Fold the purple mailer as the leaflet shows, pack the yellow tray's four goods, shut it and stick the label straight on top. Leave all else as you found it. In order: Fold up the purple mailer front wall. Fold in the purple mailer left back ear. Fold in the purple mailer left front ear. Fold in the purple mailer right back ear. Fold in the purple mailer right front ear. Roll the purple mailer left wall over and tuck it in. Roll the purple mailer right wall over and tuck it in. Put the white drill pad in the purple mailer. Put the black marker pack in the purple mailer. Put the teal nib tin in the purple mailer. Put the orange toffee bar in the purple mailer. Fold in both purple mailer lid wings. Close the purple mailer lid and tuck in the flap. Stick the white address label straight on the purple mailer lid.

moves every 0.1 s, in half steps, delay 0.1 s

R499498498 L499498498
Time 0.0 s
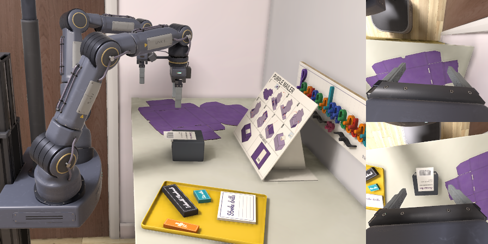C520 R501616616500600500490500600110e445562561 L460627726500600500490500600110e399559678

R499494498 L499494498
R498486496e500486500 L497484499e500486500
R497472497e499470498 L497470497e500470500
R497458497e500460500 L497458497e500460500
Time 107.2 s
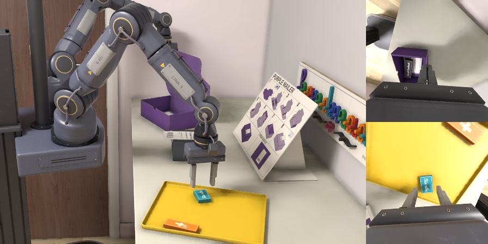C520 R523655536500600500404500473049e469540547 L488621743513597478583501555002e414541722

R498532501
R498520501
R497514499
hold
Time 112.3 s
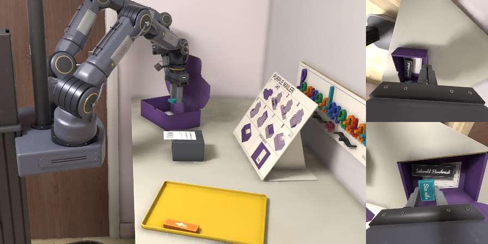C520 R499640694501600500445501583037e461550632 L488621743513597478583502555002e414541722

R471548568
R483578540
R495584518
R502570504
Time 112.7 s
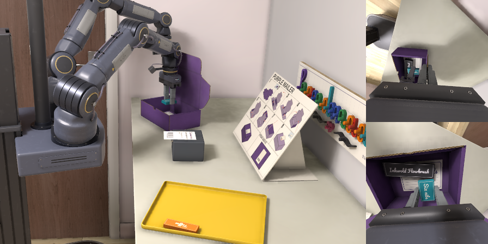C520 R492650710500600499445501584037e459563644 L488621743513597478583502555002e414541721

R502548499
R499530498
R498522495500502500500
R498520495500502500507
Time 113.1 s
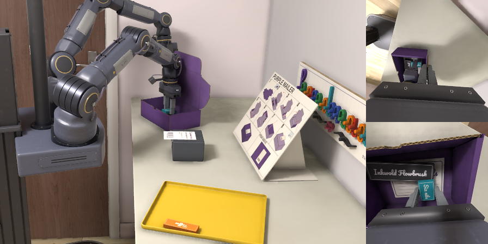C520 R492659711500600500445500583038e461569646 L488621743513597478583501555002e414541722

hold
hold
hold
hold
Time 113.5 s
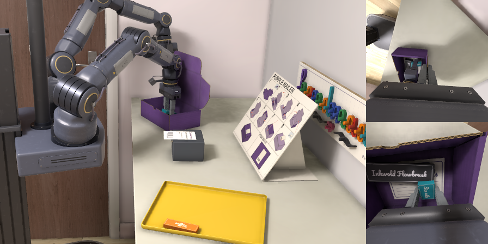C520 R492660711500600501446499584038e461569646 L488621743513597478583501555002e414541722

hold
R499498498500500500500
hold
hold
hold
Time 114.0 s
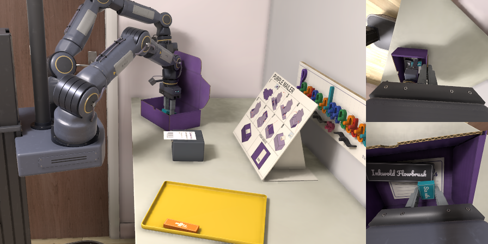C520 R492660712500600501446499584037e461570647 L488621743513597478583502555002e414541722

hold
hold
R499498498
hold
hold
R498498496500500500510
R498498496500500500508
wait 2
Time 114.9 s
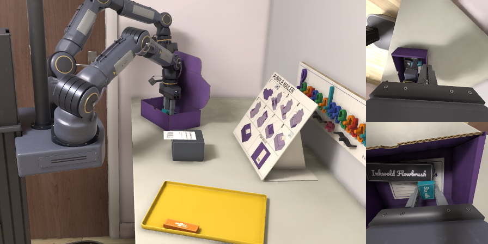C520 R492660711500600500446499584043e461569647 L488621743513597478583502555002e414541721

hold
hold
hold
hold
R498478496
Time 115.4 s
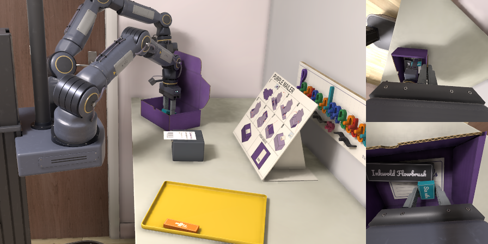C520 R492660711500600500446499584045e461569647 L488621743513597478583502555002e414541721

R499440494499500498500
R502414486
R508408470
R519424444
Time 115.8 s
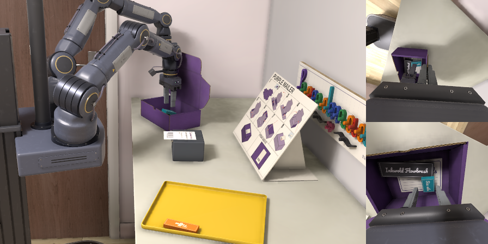C520 R493648710501600500446500584045e460563644 L488621743513597478583501555002e414541721

R530458416
R537486402
R539496397
R537498396500502500500
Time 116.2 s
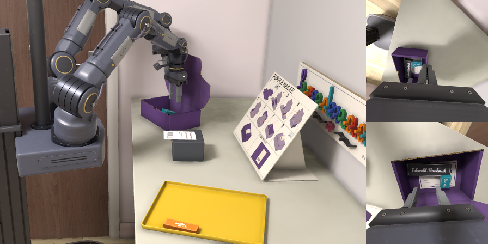C520 R500640692501600500446500584045e462550632 L488621743513597478583501555002e414541721

R538498393500506500500
R539498395498510501500
R539498395498512501500
R534498395500512500492
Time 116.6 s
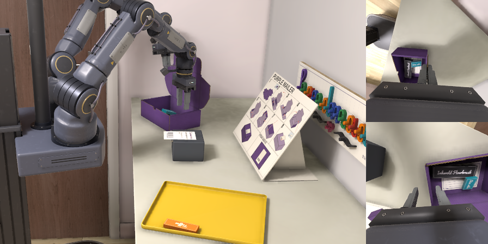C520 R508640670500600500450500587045e465542618 L488621743513597478583501555002e414541722

R526498392500514500500
R515500392500514500500
R505500393500512500500
R499498391500512500500
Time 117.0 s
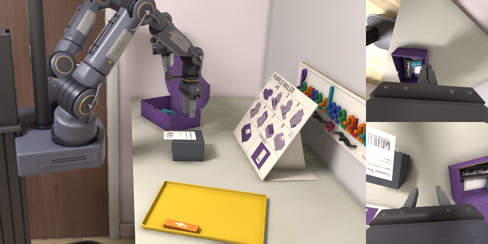C520 R513640647500600500459500591041e467536605 L488621743513597478583501555002e414541722

R495498391498514501500
R493498391498514501500
R495498391500514500500
R494498389500514500500
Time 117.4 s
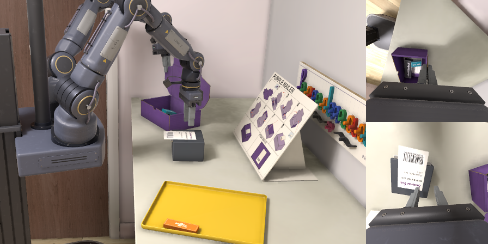C520 R512639624500600500468500595037e464530591 L488621743513597478583501555002e414541722

R494500389500512500500
R493500391500512500500
R494498393498512501500
R493498391498514501500
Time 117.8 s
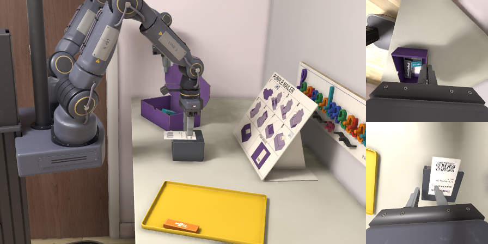C520 R511640600500600501478499597037e460527578 L488621743513597478583501555002e414541722

R495500391500514500500
R494500393500512500500
R495498391499512498500
R494498389497514499500
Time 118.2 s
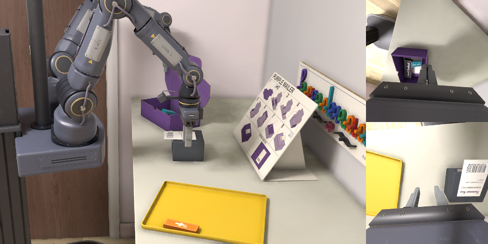C520 R511640577500600501487499599037e456526568 L488621743513597478583501555002e414541722

R493500391498514501500
R493500391500514500500
R495498391500514500500
R493498391500512500500
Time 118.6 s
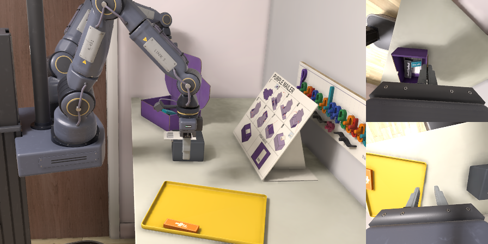C520 R509640553500600500498500600037e453526561 L488621743513597478583501555002e414541722

R493500391500512500500
R493500391498512501500
R496498392498512501500
R494500393499514498500
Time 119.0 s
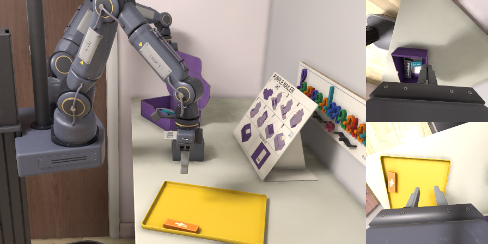C520 R509640530500600500507500600037e455529556 L488621743513597478583501555002e414541722

R493502391499514498500
R494512393500514500500
R495530395500514500500
R495538415500512500500
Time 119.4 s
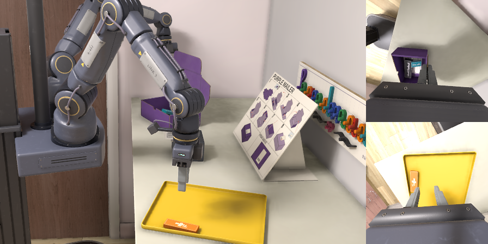C520 R508642507500600501517499599037e462534550 L488621743513597478583501555002e414541722

R496530443497512499500
R496520467497510499500
R497508484
R498502495
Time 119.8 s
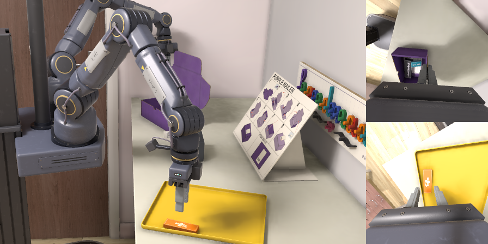C520 R507648496500600500524500597037e468541544 L488621743513597478583501555002e414541722

hold
hold
hold
R498500501500486500540
R498502501500470500540
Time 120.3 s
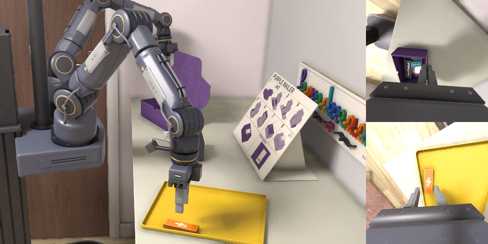C520 R507648495500600500523500597037e468542544 L488621743513597478583501555002e414541722

R498502501500464500540
R496504502500464500540
R499504503500464500540
R498504501500464500540e502502499
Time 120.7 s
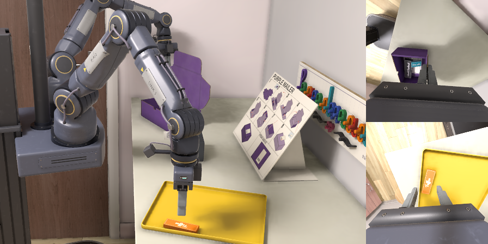C520 R507649495500600500500500600050e468542543 L488621743513597478583501555002e414541722

R496504502500464500533
R496504502500466500500
R498502501500464500500
R498502501500464500500
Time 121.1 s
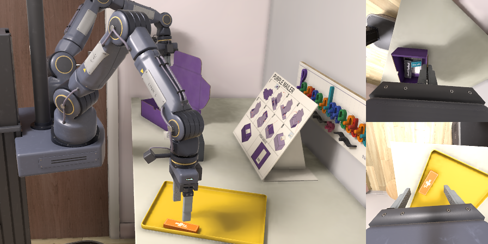C520 R507650495500600500471500596094e467542542 L488621743513597478583501555002e414541722

R498504501499464498500
R498504501499464498500
R496502502500464500500
R497504503500466500500
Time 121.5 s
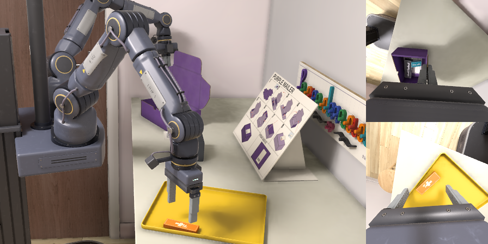C520 R507651495500600500445500584097e466543540 L488621743513597478583501555002e414541722

R496504502500466500500
R498504501500464500500
R498504501500464500500
R499504503500466500500
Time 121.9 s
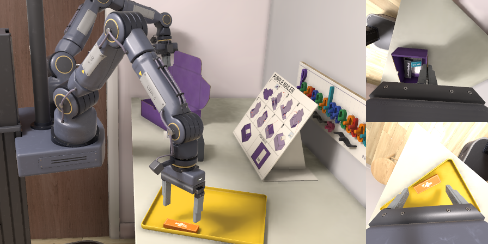C520 R507652496500600500425500566097e465543539 L488621743513597478583501555002e414541722

R496504502500464500500
R496504502500464500500
R498502501500464500500
R498504501500466500500
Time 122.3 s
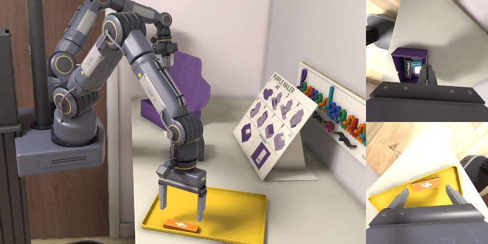C520 R507654496500600500412500547097e465543537 L488621743513597478583501555002e414541722

R498514501500480500500
R498526501
R498530501
R497530499
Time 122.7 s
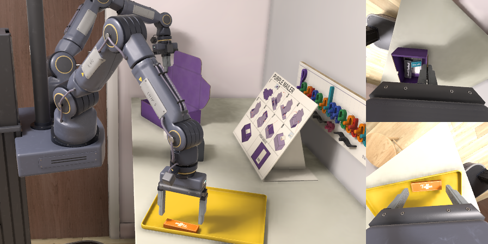C520 R507658496500600500405500533097e465545536 L488621743513597478583501555002e414541722

R497526499
R498520501
R498514501
R498508501
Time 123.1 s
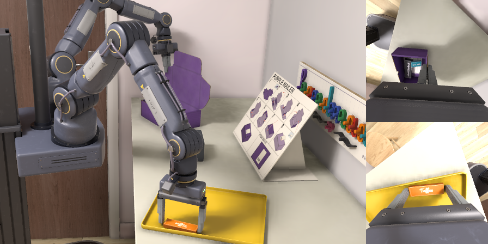C520 R507663496500600500406500533097e467548534 L488621743513597478583501555002e414541722

hold
hold
R498498501500498500497
R498498501500498500496
hold
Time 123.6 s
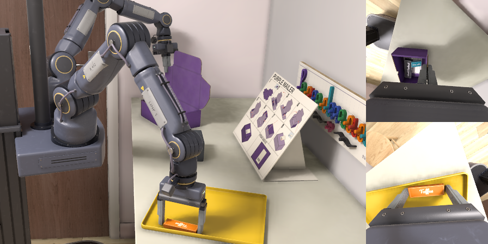C520 R507664496500600500405500532097e468549534 L488621743513597478583501555002e414541722

hold
R498498501499500498497
hold
R497498499500500500497
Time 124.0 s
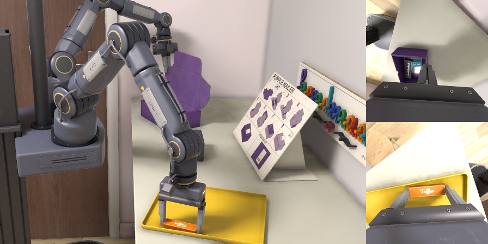C520 R507664496500600500405500532091e468549534 L488621743513597478583501555002e414541722

hold
hold
hold
R498454505
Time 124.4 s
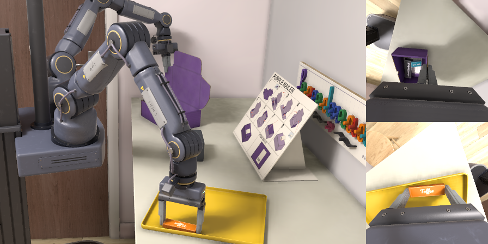C520 R507664496500600500405500532090e468549534 L488621743513597478583501555002e414541722

R499410513500502500500
R499398538500506500500
R502412563500510500500
R504436582500510500500
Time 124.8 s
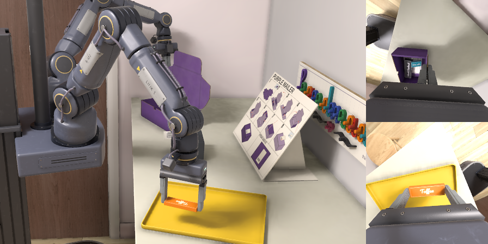C520 R507650500500600500406500534090e462540539 L488621743513597478583501555002e414541722

R506456596502510499500
R506478602502512499500
R506492607500512500500
R505498609501512502500
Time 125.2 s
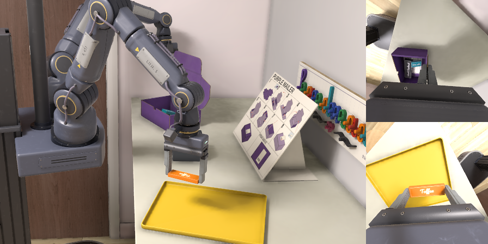C520 R509639523501600500410501543090e454531548 L488621743513597478583501555002e414541722

R507498609501512502500
R508498610500512500500
R507498609502512499500
R507500609502512499500
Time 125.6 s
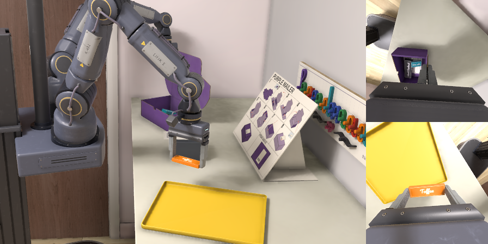C520 R511639546500600499414500550090e453529553 L488621743513597478583501555002e414541722

R506500607500512500500
R507498609500512500500
R506498607502512499500
R507498609502512499500
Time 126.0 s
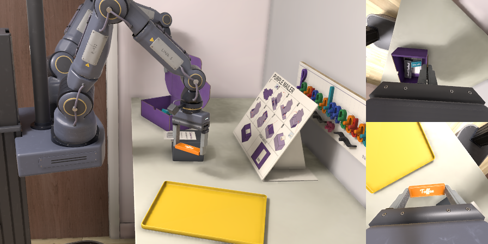C520 R513639570500600499418500558090e455528558 L488621743513597478583501555002e414541722

R506500607500510500500
R508500610500512500500
R507498609502512499500
R505498609503512501500e529508559
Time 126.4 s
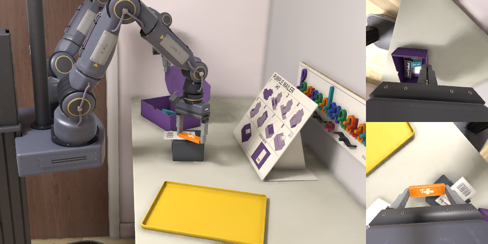C520 R515640594500600499424501565090e461529566 L488621743513597478583502555002e414541722

R506498607502512499500
R509498608500512500500
R506498607500512500500
R506500607502510499500
